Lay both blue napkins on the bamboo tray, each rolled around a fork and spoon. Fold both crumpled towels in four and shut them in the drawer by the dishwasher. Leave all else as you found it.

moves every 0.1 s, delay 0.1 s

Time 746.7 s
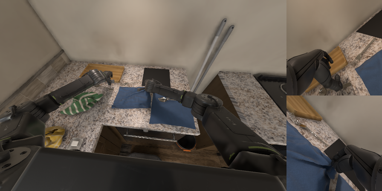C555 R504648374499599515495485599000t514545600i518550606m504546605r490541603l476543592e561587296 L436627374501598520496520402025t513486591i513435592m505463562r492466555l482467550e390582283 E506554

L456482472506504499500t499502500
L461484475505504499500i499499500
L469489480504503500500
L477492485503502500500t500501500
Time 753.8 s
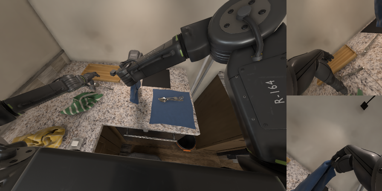C555 R485579363507577564508436576000t515545600i519550606m502544605r490541603l476542592e543520301 L417620363503596529490529405081t512511603i517411604m503411605r490410602l476412586e374567265 E506554

hold
hold
hold
hold
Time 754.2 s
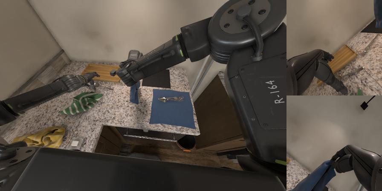C555 R485579363507577564508436576000t515545600i519550606m502544605r490541603l476542592e543520301 L417620363503596529490529405081t512511603i517411604m503411605r490410602l476412586e374567265 E506554

hold
hold
hold
hold
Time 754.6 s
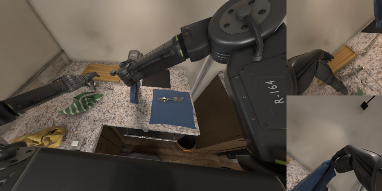C555 R485579363507577564508436576000t515545600i519550606m502544605r490541603l476542592e543520301 L417620363503596529490529405081t512511603i517411604m503411605r490410602l476412586e374567265 E506554

hold
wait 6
R501497498501497500500 L502498499500501498500t500499500i500501500m500501500r500501500
R502495498501495500500e512502502 L503498500499501496500t500497501i500503501m500503500r500503500l500502501
R503493497500491500500e521503502 L504498501497502492500t500494502i500504502m500504501r500503500
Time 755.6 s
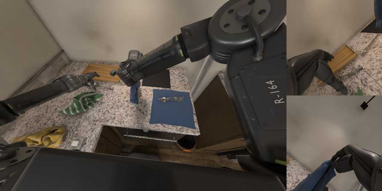C555 R485578363507577564507436576000t515545600i519550606m502544605r490541603l476542592e544520301 L417620363504596529490529405081t512510603i517411604m503411605r490410602l476412586e374567265 E506554

R504491497500488501500 L506498502496503490500t500496501m500503500r500503500
R504490497500486501500 L507497503495504488500t500495501i500504501m500501500r500503500l500502501
R505489497501485501500 L508497503495504488500t500493501i500505501r500504500l500503502
R504490497500485500500 L507496503495503488500t500499500i500501499m500503500l500501501
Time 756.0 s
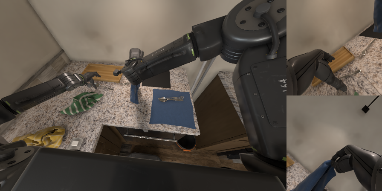C555 R485576363499576564498436576000t515545600i519550606m502544605r490541603l476542592e551520301 L419619364514596525490526404077t513505605i517417606m503415605r490414602l476415587e375566266 E506554

R504490497500485500500e529501498 L508496503496503488500t500499500i501498499m500505500r500504500
R504490497500485500500e532507499 L508497503496503489500t500500499i501496498l501503501
R505491497500485500500e535511499 L509498503495503489500t500498499i501496498m500505500r500504500l501504502
R506491498501485501500 L510497503495502489500i500496498m500503500l500503501
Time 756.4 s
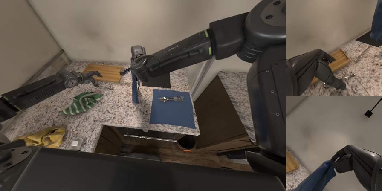C555 R486573362488577563485436575000t515545600i519550606m502544605r490541603l476542592e561519300 L421618365528594519490522403070t513502605i518422607m503418605r490419602l476416588e375566268 E506554

R506492498500484501500 L510497503495502489500t500497500i500499498m500503500r500503500
R505491498500484501500 L509497503496502489500t500495501i500495499l500503501
R504491498500485500500 L509497503496502489500t500497500i500494498m500502500r500503500l500502501
R504492499501485500500 L509497503496502489500i500500499m500502500
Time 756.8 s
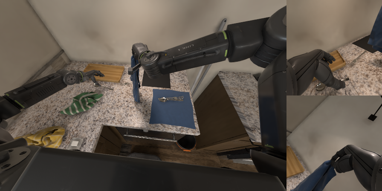C555 R487570362477576560473436571000t515545600i519550606m502544604r490541603l476542592e570521299 L425618366541591512490518402065t513499605i518420606m503422605r490422602l477422591e376567270 E506554

R505493499500485500500 L510497502496501489500t500499500i500506500m500503500r500503500
R506494500500485501500 L511498502496501489500t500499500i500507499
R506494499500485501500 L511498502496501490500t500498500m500503500r500502500l500502501
R506494499500485501500 L511497503496501490500
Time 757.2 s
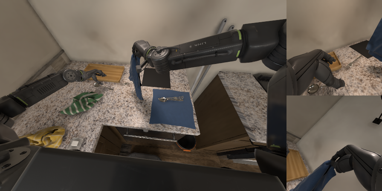C555 R487568362467576555461436565000t515545600i519550606m502544604r490541603l476542592e578522297 L428617367552585507490514402060t513496605i517424608m503425605r490425602l477423591e378569272 E506554

R505494499500485500500 L511497503496501490500i500497499m500501500r500502500
R505494500500485500500 L511497502496501490500t500493500m500503500l500501500
R505494500500485500500 L512497502496501490500t500498500i500502500m500502500r500502500l500502500
R505494500500484500500 L512497502496501490500i500504500m500502500
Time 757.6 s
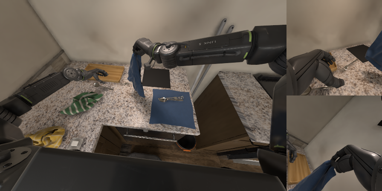C555 R488566362458576549450435558000t515545600i519550606m502544604r490541603l476542592e583525295 L431616369562579503490511401056t513494605i518423606m503427605r490427602l477425592e379572274 E506554

R506494500500485501500 L513497502496501490500t499500500m500502500r500502500l500502500
R506494500500485501500 L513497502496501490500t500499500i500504500l500501500
R506495500500485501500 L513497502496501491500t500496500i500501500m500501500r499502500l500501500
R506495500500485500500 L513497502496500491500t501492500i500502500m500502500l500501500
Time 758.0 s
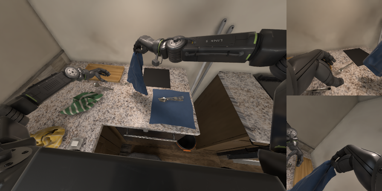C555 R489564362450576541441435548000t515545600i519550606m502544604r490541603l476542592e587529294 L436615370570571498490507401051t512492605i517428606m503430605r490429602l477428592e382575276 E506554

R506496500500485500500 L513498502496500491500t500499500i500503500r500502500
R506496500500485500500 L513498502497500491500t500497500i500502500l500501500
R507496501500485500500 L513497502497500491500t500502500i500503500m500501500r500502500l500501500
R506496501500486500500e498516505 L513497501497500492500
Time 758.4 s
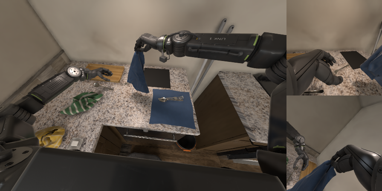C555 R491563362444576531433436537000t515545600i519550606m502543604r490541603l476542592e588532294 L440614371577563495490504401044t513488605i517431606m503431605r490431602l477429592e384578278 E506554

R505497501500488501500e497515505 L512498501497500493500t500502500
R504498500500490501500e496513505 L510498501498500494500
R503498499500493501500e496509504 L508498500498500496500
hold
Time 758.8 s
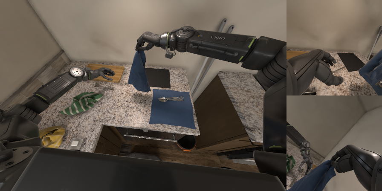C555 R492562363439576522429435527000t515545600i519550606m502543604r490541603l476542592e588537296 L444614371583556492490501400044t513489605i517432606m503432605r489432602l477430592e386581279 E506554

R502499498500498500500 L503498499500500499500
hold
hold
R501499499
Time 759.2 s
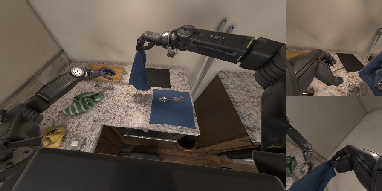C555 R492562363438576520428435524000t515545600i519550606m502543604r490541603l476542592e587538296 L445613372584554492490500400044t513489605i517432606m503432605r489432602l477430592e387581280 E506554

hold
hold
L501499498
hold
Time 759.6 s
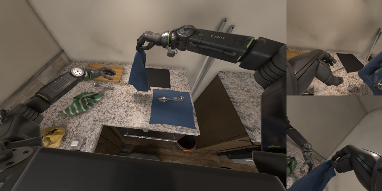C555 R492562363438576520428435524000t515545600i519550606m502543604r490541603l476542592e587538296 L445613372584554492490501400044t513489605i517432606m503432605r489432602l477430592e387581280 E506554

hold
hold
hold
hold
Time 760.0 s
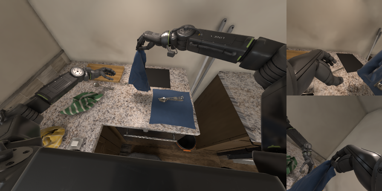C555 R492562363438576520428435524000t515545600i519550606m502543604r490541603l476542592e587538296 L445613372584554492490501400044t513489605i517432606m503432605r489432602l477430592e387581280 E506554

hold
hold
hold
hold
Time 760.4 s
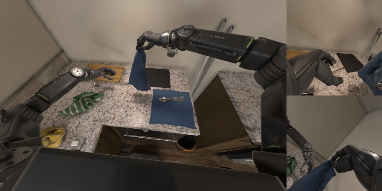C555 R492562363438576520428435524000t515545600i519550606m502543604r490541603l476542592e587538296 L445613372584554492490501400044t513489605i517432606m503432605r489432602l477430592e387581280 E506554

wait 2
L506500496t500503500i500498500m500498500r500498500l500498500
L512500494i500497500r500497500l500497500e500498502
L521502490t500506500i500494500m500494500r500494500l501496500
L527502488500501500500t500502500i500498500m500498500r500498500l500498500
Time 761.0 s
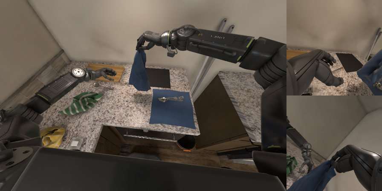C555 R492562363438576520428435524000t515545600i519550606m502543604r490541603l476542592e587538296 L447614371584554492490501400049t513491605i517430606m503430605r489430602l477427592e387581280 E506554

L532503487t500506500i500494500m500494500r500494500l500495499
L533504488t500503500i500498500m500498500r500497500l500498499
L534505490t500505500i500496500m500496500r500495500l500496499
L534505491
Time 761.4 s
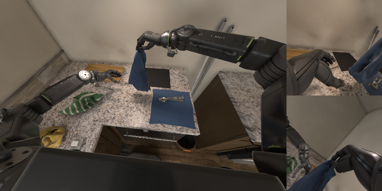C555 R492562363438576520428435524000t515545600i519550606m502543604r490541603l476542592e587538296 L457615367584554491490500401059t513496605i517425606m503425605r489424602l477423591e387581280 E506554

L534506492m500498500
L534506492r501500500
L532506493r500501500
L528505494i500499500r500501500e509498512
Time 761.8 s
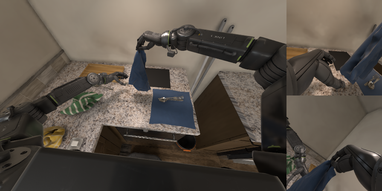C555 R492562363438576520428435524000t515545600i519550606m502543604r490541603l476542592e587538296 L468617365584554491489500401063t513499605i517423606m503423605r490422602l477421590e389582282 E506554

L522504495t500495500i500501500m500502500e508497511
L516503496t500499500i500501500m500501500e506498509
L510502497t500494500i500502500m500502500e505500506
Lt500502500i500500499m500499500e503501504
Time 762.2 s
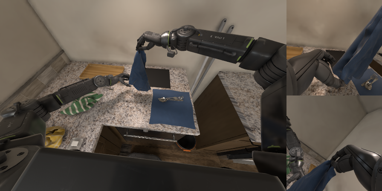C555 R492562363438576520428435524000t515545600i519550606m502543604r490541603l476542592e587538296 L475619364584554491489500401060t513496605i517424606m503424605r489423602l477421590e391581285 E506554

Li500499500
L501499499t500503500i500499500m500499500
hold
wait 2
Lt500498500i500502500m500502500r500502500l500501501
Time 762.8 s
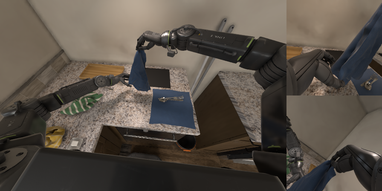C555 R492562363438576520428435524000t515545600i519550606m502543604r490541603l476542592e587538296 L476619364584554491489500401062t513498605i518423605m503424605r489423602l477421590e391581286 E506554

Lt500493500i500504500l500502501
Lt500499500i500501500l500501500
Lt500491500i500505500m500503500l500501500
Lt500499500i500502500r500503500l500502501
Lt500498500m500501500r500506500l500504500
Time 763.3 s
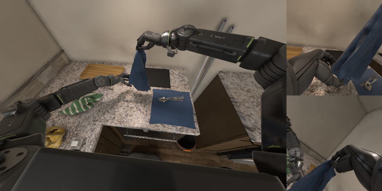C555 R492562363438576520428435524000t515545600i519550606m502543604r490541603l476542592e587538296 L476619364584554491489500401055t513494605i517426605m503426605r489425602l477425592e391581286 E506554

Lt501487498i500508499m500505499r500508500l499506500
Lt500497500i500502500m500501500r500504500l500502500
Lt501488499i500507500m500505500r500505500l500504500
L500499498499500501500t499504500i500501500r500501500l500501500
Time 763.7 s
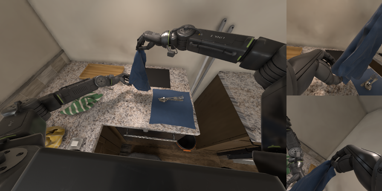C555 R492562363438576520428435524000t515545600i519550606m502543604r490541603l476542592e587538296 L476619364584554491489500401040t513484604i517433605m503430605r489432602l477431592e391581286 E506554

Lt500494499i500504500m500502500r500505500l500505499
L501498499t501482495i500511498m500506499r500505500l500505500
L501498499t503467489i500518496m500509498
Lt503470488i500518496m500511498r500504500l500504500
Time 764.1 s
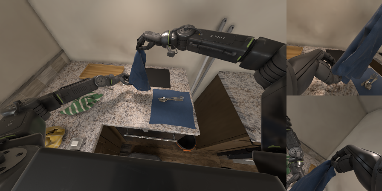C555 R492562363438576520428435524000t515545600i519550606m502543604r490541603l476542592e587538296 L475619364583554491489499401030t513478603i517438605m503433605r489436602l477435592e391581286 E506554

Lt501486495i500510498r500506500l500505500
Lt500498501i500505500m500505500r500507500l500507500
Lt499504504i500504500m500502501r500507500l500506500
Lt500496499i499509497m500504500r500505500l500505500
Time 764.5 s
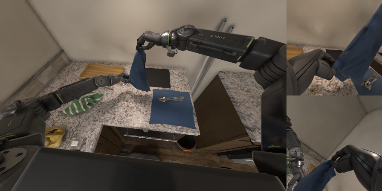C555 R492562363438576520428435524000t515545600i519550606m502543604r490541603l476542592e587538296 L475619364583554491489499401000t515457597i518448604m503444603r489443602l477441592e391581286 E506554

Li499509497r500504500l500504500
Lt502485492i499514495m500507498r500504500l500504500
Lt503482490i499516494m500506498
L501499499500499500500t503482489m500506498
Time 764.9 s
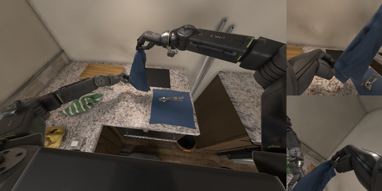C555 R492562363438576520428435524000t515545600i519550606m502543604r490541603l476542592e587538296 L475619364583554491489499401000t513459599i517449604m503447604r489449602l477447592e391581286 E506554

Lt503481489i500518493m501506498r500502500l500502500
hold
Lt504481488i501519492r500502500l500502500
L500498498t503481488i498520492m500506498r500502500l500502500
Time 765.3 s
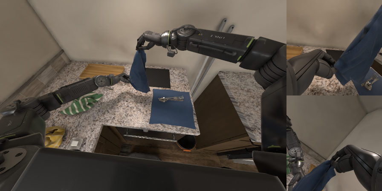C555 R492562363438576520428435524000t515545600i519550606m502543604r490541603l476542592e587538296 L475619364584554491490499400000t514457599i518448605m504450603r489451602l477450592e391580286 E506554

hold
Lt503484490i493516493r500502500l500502500
L501499499i494516493m501507498
hold
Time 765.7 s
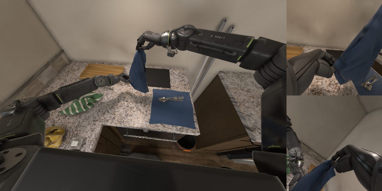C555 R492562363438576520428435524000t515545600i519550606m502543604r490541603l476542592e587538296 L475619364584554491490499400000t512453598i522452605m503450604r489453602l477452592e391580286 E506554

Lt505484490i496518492m501508497r500501500
Li496519492l500501500
Lr500501500
Lt505484490m501510496r500501500l500502500
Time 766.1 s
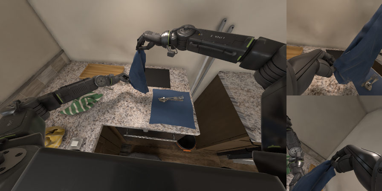C555 R492562363438576520428435524000t515545600i519550606m502543604r490541603l476542592e587538296 L475619364584554491490499400000t512452598i522456604m503449605r489455602l476453592e391580286 E506554

Lr500501500
hold
Lt506484489r500501500
Li496516492
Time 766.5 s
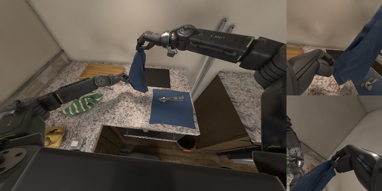C555 R492562363438576520428435524000t515545600i519550606m502543604r490541603l476542592e587538296 L475619364584554491490499400000t510451598i520455604m503449605r489456602l476455592e391580286 E506554

hold
hold
hold
hold
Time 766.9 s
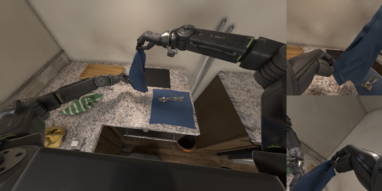C555 R492562363438576520428435524000t515545600i519550606m502543604r490541603l476542592e587538296 L475619364584554491490499400000t510451598i520455604m503449605r489456602l476455592e391580286 E506554

hold
R501500498500502500500 L497498499502501502500
R502501497501505500500 L493496499504501504500
R504503497501508500500 L487493500507502507500
R505504496501511499500 L483490500509502509500
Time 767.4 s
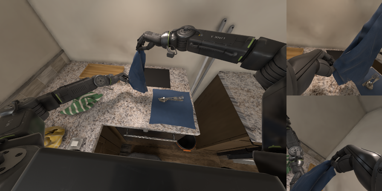C555 R493562363439576522429435526000t515545600i519550606m502543604r490541603l476542592e588537296 L474618364582557492489502401000t510451598i520455604m503449605r489456602l476455592e391580286 E506554

R505504496500512499500 L481488501510502510500
R505505495500513499500 L481487501510502510500
R505505496500513500500 L480486501510501510500m501511495
R506506496500514500500 L481486500510501511500
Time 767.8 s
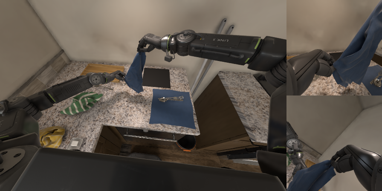C555 R494564362443577531432436536000t515545600i519550606m502543604r490541603l476542592e590535294 L467615365575566497486511402000t510451598i520455604m503449605r489456602l476455592e387576284 E506554

R506505496500514500500 L482486500511500511500
R505505496500514500500 L483485499511500511500
R505505496500513500500 L483484499511500510500
R505505497500513500500 L483483498510500510500
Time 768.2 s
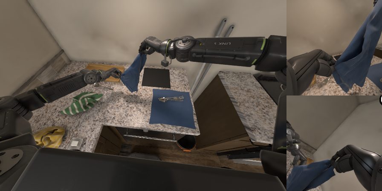C555 R496566362449576539439435546000t515545600i519550606m502544604r490541603l476542592e592531292 L460611366566575506484521404000t510451598i520455604m502449605r489456602l476455592e384572282 E506554

R505505497500514499500 L484482499511499510500
R506505497500514499500 L485481499511499511500
R505505496500514500500 L486481499511499510500
R505505496500514500500 L488480498511499510500
